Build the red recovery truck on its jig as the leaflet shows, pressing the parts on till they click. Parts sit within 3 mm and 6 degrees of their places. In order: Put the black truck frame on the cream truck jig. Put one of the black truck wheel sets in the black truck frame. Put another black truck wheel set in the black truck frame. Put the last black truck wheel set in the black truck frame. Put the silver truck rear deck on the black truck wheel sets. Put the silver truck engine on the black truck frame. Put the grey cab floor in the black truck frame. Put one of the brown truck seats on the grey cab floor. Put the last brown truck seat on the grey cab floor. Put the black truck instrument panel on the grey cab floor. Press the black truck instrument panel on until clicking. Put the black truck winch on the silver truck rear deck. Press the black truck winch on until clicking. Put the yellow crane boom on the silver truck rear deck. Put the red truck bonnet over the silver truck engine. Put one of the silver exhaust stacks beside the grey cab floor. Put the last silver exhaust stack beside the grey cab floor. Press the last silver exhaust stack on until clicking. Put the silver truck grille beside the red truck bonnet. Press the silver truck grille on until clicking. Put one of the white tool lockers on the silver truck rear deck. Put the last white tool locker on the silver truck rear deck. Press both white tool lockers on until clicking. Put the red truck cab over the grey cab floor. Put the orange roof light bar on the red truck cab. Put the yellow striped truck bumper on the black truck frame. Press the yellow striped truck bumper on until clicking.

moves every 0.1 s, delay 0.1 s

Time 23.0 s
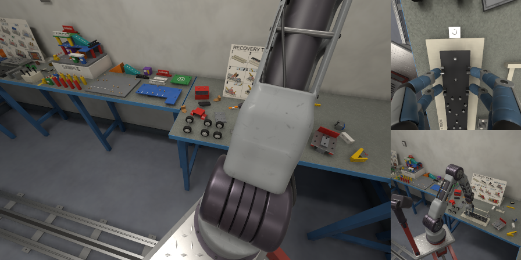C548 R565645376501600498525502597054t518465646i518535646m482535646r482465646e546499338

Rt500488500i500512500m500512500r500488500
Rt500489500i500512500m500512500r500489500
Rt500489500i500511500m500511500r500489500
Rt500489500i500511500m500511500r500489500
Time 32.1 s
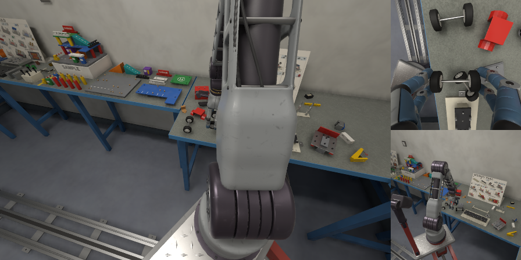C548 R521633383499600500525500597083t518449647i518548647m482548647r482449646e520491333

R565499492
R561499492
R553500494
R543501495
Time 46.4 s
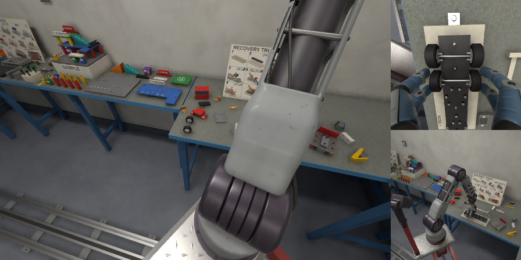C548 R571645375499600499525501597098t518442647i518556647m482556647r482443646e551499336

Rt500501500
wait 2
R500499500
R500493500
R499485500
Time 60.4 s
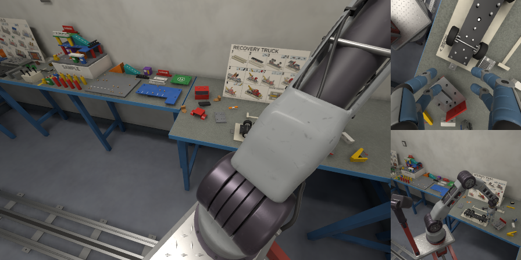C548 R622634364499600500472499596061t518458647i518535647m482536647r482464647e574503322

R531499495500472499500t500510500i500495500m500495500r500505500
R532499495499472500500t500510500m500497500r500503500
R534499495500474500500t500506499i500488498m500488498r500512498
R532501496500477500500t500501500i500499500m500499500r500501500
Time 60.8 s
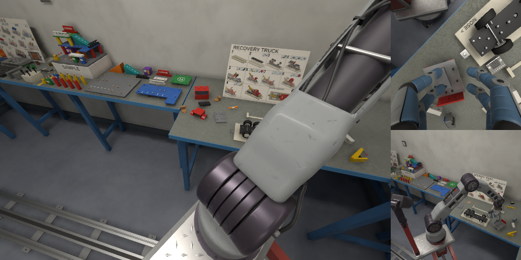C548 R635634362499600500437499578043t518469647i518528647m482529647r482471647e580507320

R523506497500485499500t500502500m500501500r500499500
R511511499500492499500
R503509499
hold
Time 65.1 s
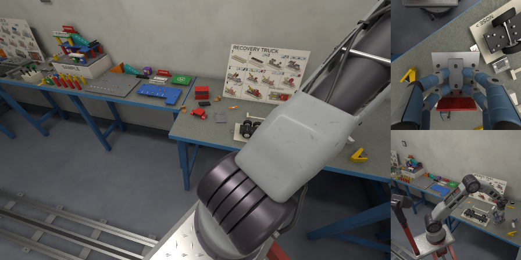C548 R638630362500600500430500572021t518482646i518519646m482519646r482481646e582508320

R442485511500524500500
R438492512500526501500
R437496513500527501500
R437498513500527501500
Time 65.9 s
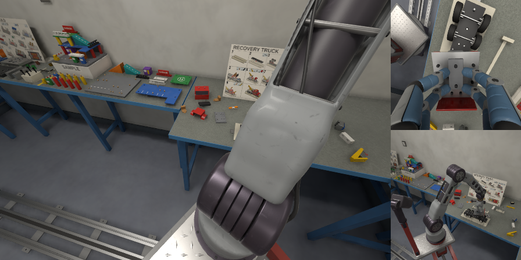C548 R589625371500600499494501600021t518482646i518519646m482519646r482481646e554491322

R445505511501521501500
R455509509500516501500
R465514507500512501500
R479516504500507501500
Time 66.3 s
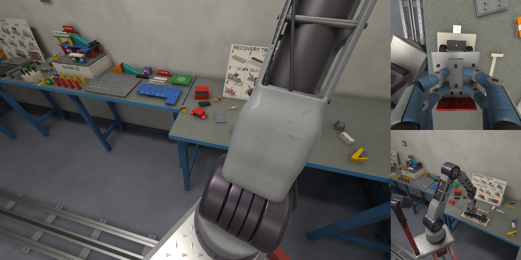C548 R568627376500600499520501598021t518482646i518519646m482519646r482481646e544489325

R490515501
R498510501500501500500
hold
hold
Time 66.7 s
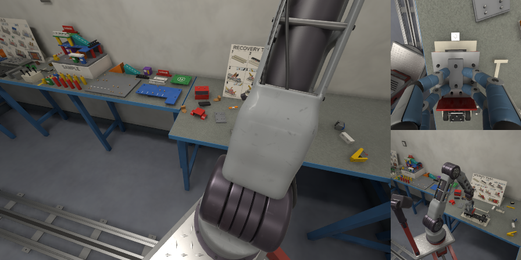C548 R564633376500600499525501597021t518482646i518519646m482519646r482481646e543491329

hold
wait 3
R500501500
R500503500
R500506500
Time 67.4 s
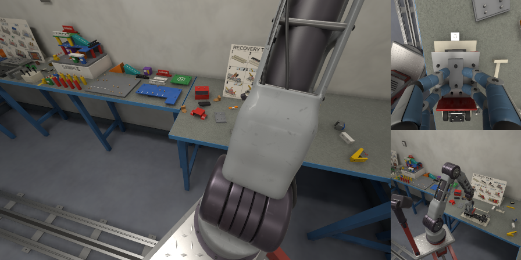C548 R564633376500600499525501597021t518482646i518519646m482519646r482481646e543491329

R500507500
R500506500
R500503500
R500502500
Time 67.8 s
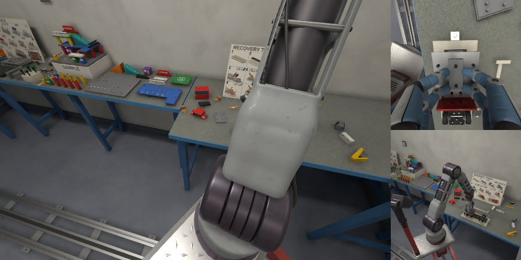C548 R564635376500600499525501597021t518482646i518519646m482519646r482482646e543493331

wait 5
Rt500525488
hold
hold
R500502500
R500505500
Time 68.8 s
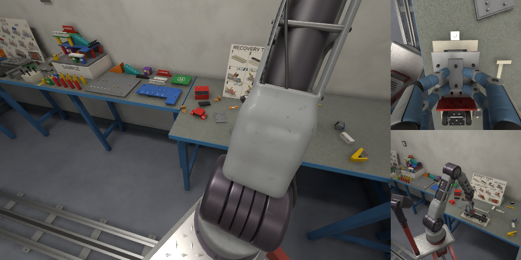C548 R564636376500600499525501597021t518482646i518519646m482519646r482481646e544493331

R500507500
R500509500500500501500
R500512500
R500514500
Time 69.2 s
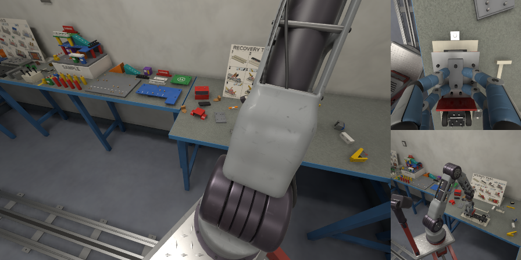C547 R565636376499600499525501597021t518482646i518519646m482519646r482481646e544493332

hold
R499513500
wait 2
R499507500t500514495i500481493m500481493r500520493
R499502500t500499500i500499500m500499500r500501500
R499500500i500501500m500501500r500499500
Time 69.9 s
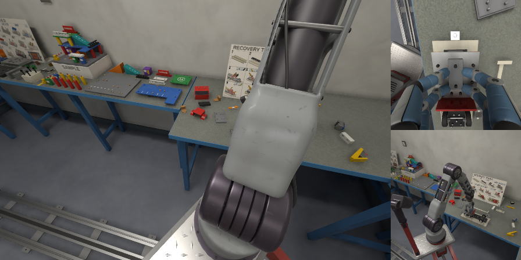C548 R565636376499600499525501597022t518481646i518519646m482519646r482481646e544494332

R500500500
R500494500t500500499
R500487500i500500499m500501500r500500499
R499477500t500496500i500504500m500504500r500496500
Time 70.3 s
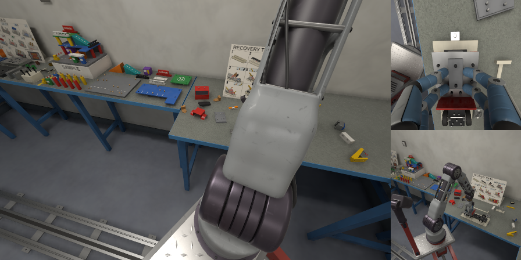C548 R564635376499600499525501597025t518479646i518521646m482520646r482479646e544493331

R500471500t500495501i500506501m500506501r500494501
R500468500t500495501
R500470500
R500479500t500498500m500502500
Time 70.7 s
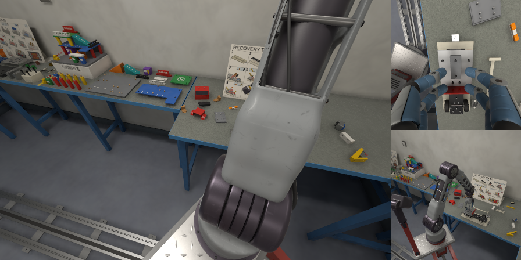C548 R564623376499600500525501597035t518475646i518526646m482526647r482474646e541488324

R500489500i500501500
hold
hold
hold
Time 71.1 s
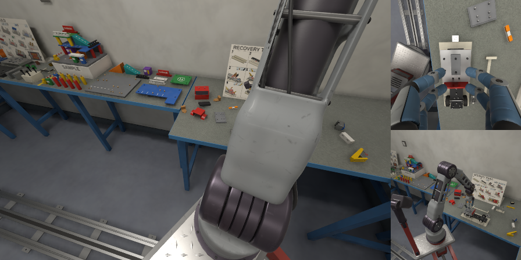C548 R564619376499600499525501597037t518473646i518527647m482527647r482474647e539485320

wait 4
B501500496
B503502486
B507504471
B511506455
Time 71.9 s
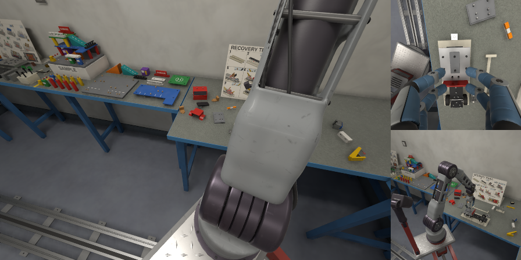C548 R564619376499600499525501597038t518473646i518527647m482527647r482474647e538485320

B513508442
B515511432
B516512425
B517514422
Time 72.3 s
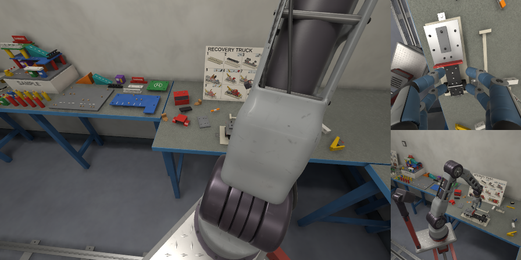C548 R564619376499600499525501597038t518473646i518527647m482527647r482474647e537485320

B515514423
B514514428
B511513435
B509512447
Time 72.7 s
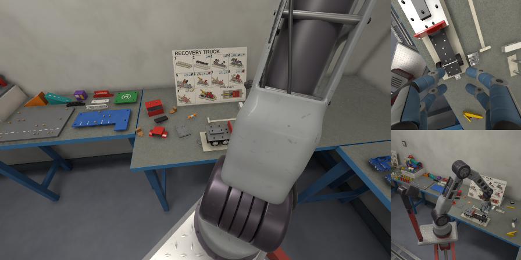C548 R564619376499600499525501597038t518473646i518527647m482527647r482474647e538486320

B506508461
B504505477
hold
hold
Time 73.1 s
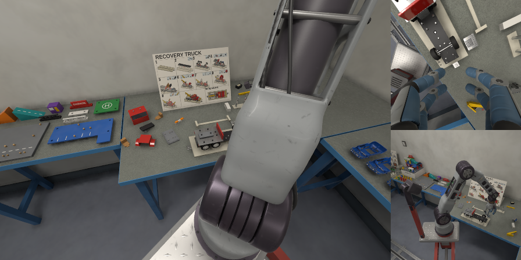C548 R564619376499600499525501597038t518473646i518527647m482527647r482474647e539486320

hold
hold
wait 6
R503496504t500496500i500504500m500504500r500496500
R508494509500500501500t500493500i500507500m500506500r500493500
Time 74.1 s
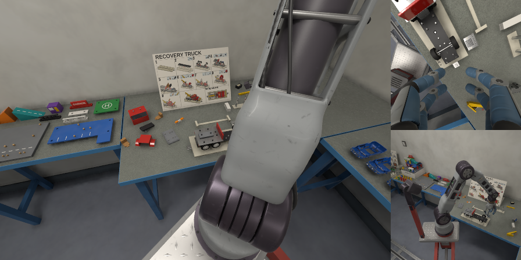C548 R564619376499600499525501597038t518473646i518527647m482527647r482474647e539485320

R515500519500499503500t500494500m500506500
R522509527501498506500
R530516537501496508500
R536518542501496510500
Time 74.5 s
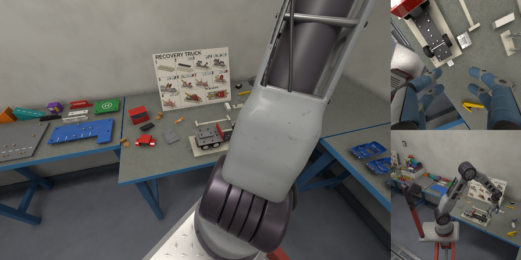C548 R570619383495600500523502597050t518467646i518533647m482533647r482467647e543489325

R538521547502495512500
R539521548503495513500
R538520547503495513500
R536519544503496512500
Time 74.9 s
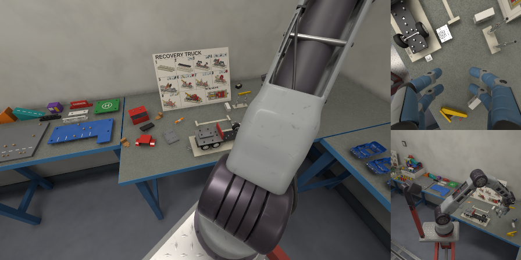C548 R584627401479598501516503599051t518467646i518533647m482533647r482467647e558506339

R533517540503497510500
R530516537502497509500
R526513532502497507500
R523512528502498506500
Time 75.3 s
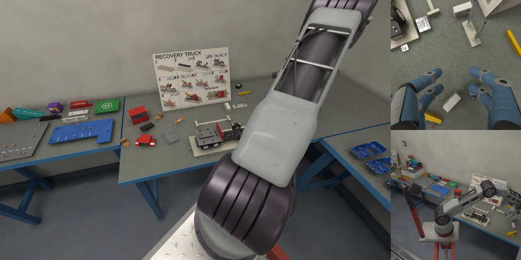C548 R597634418464593502511502599051t518467646i518534647m482533647r482467647e572529350

R518509522502499504500
R513510518502499503500
R507511511
R502513506
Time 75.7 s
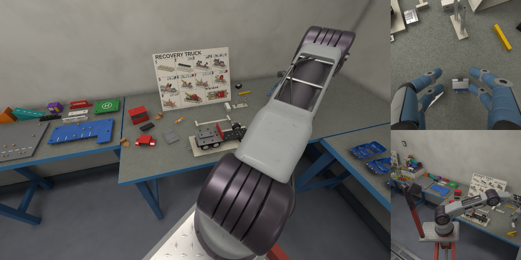C548 R605638428458591503508501600051t518467646i518534647m482533647r482467647e578549355

R499509503
hold
hold
hold
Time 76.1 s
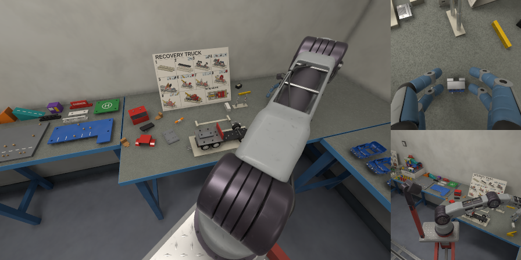C548 R605642429458590503508500600051t518467646i518534647m482533647r482467647e579553356

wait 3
R500502500500499501500
R500504500
R498509500
R497511501
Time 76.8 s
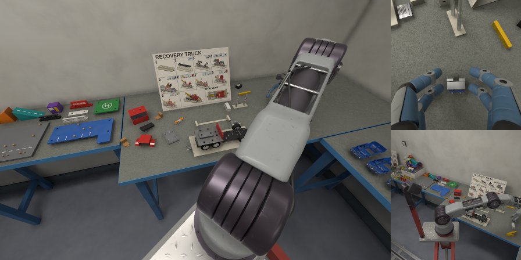C548 R605642429457590503507500600051t518467646i518534647m482533647r482467647e579555356

R496511501
R497509500
R498506500
R499504500
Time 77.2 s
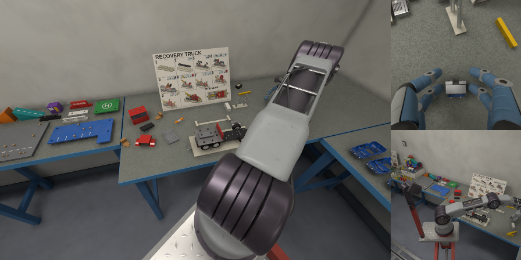C548 R604646430457590503507500600051t518467646i518534647m482533647r482467647e579556357

hold
hold
hold
Rm500494500r500506500
hold
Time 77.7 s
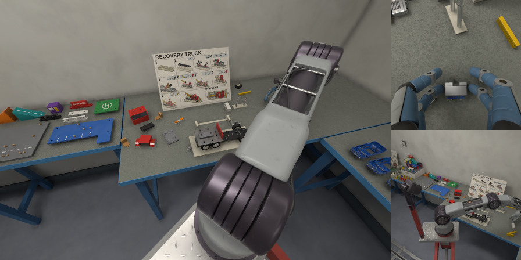C548 R604647430457590503507500600051t518467646i518534647m482533647r482467647e579556357

Rm500494500r500506500
Rm500494500r500506500
Rm500494500r500506500
Rr500506500
Rm500493499r500507499
R500501500m500492499r500508498
Rr500509498
Rm500491498
Rr500509498
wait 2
R496500501499500490500
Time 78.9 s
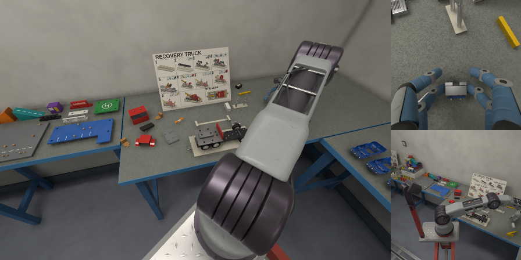C548 R604647430457590503507500600051t518467646i518534647m482527647r482473647e579556357

R493500501499500481500
R489499501499500475500
R491501500499500476500
R491500501499500484500
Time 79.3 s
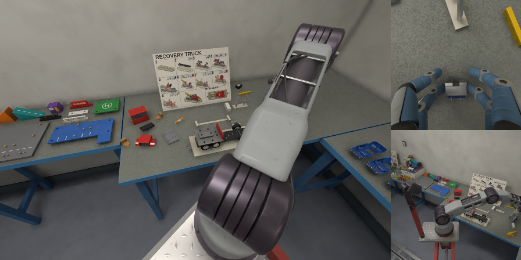C548 R602648430476597502507500600051t518467646i518534647m482527647r482473647e571544358

R493501501
R494501500
R493502500
R493503500
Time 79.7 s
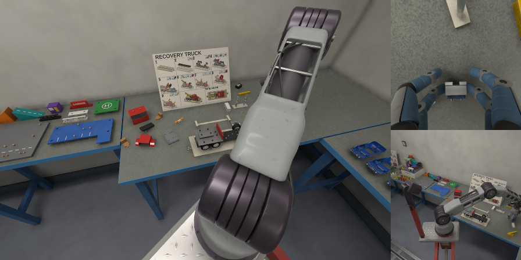C548 R599648430490600501507500600051t518467646i518534647m482527647r482473647e566538359

R493503500
R494504500
R494504500
R495505500
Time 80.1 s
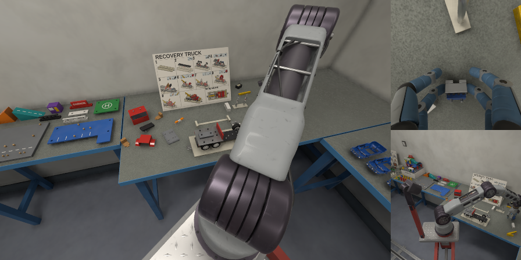C548 R597649430490600501507500600051t518467646i518534647m482527647r482473647e564537359

R495504500
R497503500
hold
hold
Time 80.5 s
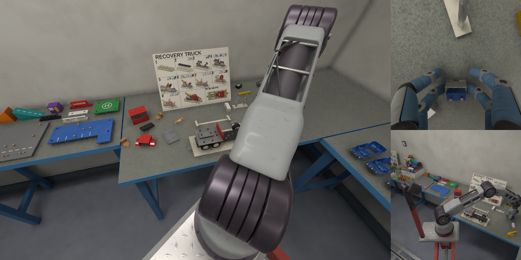C548 R595650430490600501507500600051t518467646i518534647m482527647r482473647e563537359

Rm500506500r500494500
Rm500507500
Rr500493500
Rm500505500r500494500
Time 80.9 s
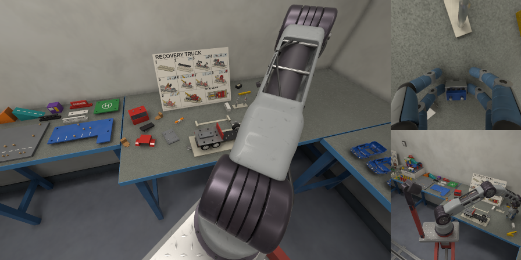C548 R595650430490600501507500600051t518467646i518534647m482530647r482470647e564537359

Rm500502500r500498500
Rm500500499
Rr500501499
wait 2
R500492500t500502500i500497500m500497500r500503500
R500483500500500499500t500507499i500489498m500489498r500511498
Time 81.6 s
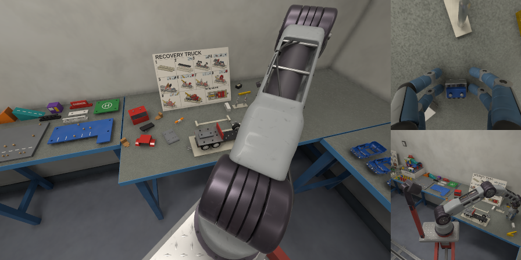C548 R595650430490599501507500600051t518467646i518534647m482533646r482467646e564537359

R501473500499500496500t500502500i500496500m500496500r500504500
R501472501499499493500t500499500i500502500m500503500r500498500
R500485501499499493500m500506501r500494501
R500500500500500495500
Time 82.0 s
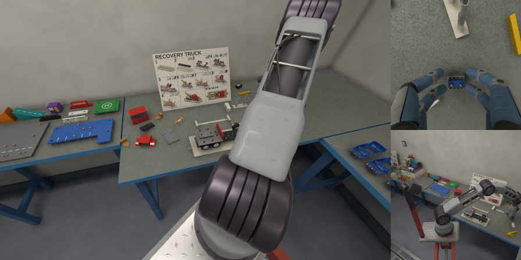C548 R596641430495600500507500600043t518470646i518528646m482528646r482472646e561531358

R500507500
hold
hold
hold
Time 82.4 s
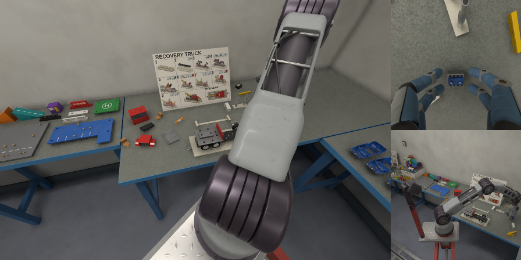C548 R596642430499600500507500600048t518468646i518532646m482532646r482468646e560530358

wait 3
R499501500
R498503500
R498506500
R499509500
R500510500
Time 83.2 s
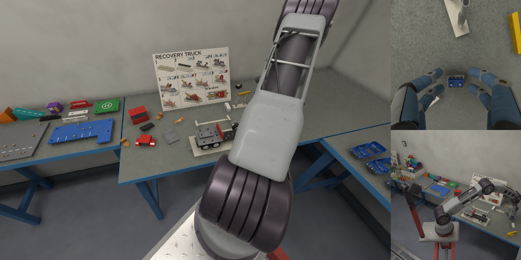C548 R595643430499600500507500600048t518468646i518532646m482532646r482468646e560531358

R500509500
R500507500
R500504500
R500502500
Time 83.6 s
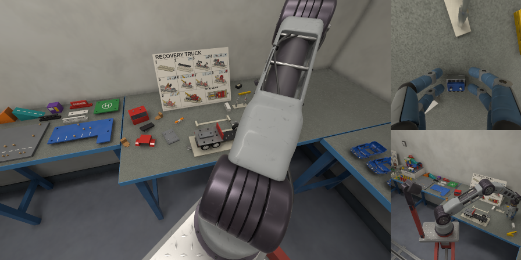C548 R595646430499600500507500600048t518468646i518532646m482532646r482468646e560533359

hold
hold
Rt500501500i500499500m500491500r500509500
hold
Rm500491500r500509500
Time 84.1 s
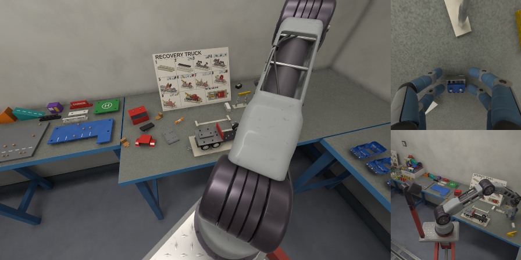C548 R595647430499600500507500600048t518468646i518532646m482529646r482471646e560533359

Rm500493500r500508500
Rm500491500r500509500
Rr500509500
Rm500490499r500511498
Rm500488498r500513497
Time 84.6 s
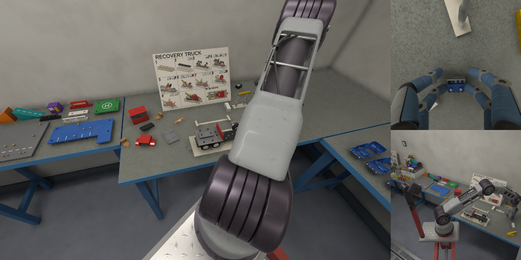C548 R595647430499600500507500600047t518469646i518532646m482524648r482475648e560533359

Rm500485496
Rr500513497
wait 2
R500494499
R499485498
R496475495499502500500
R490472489499506500500
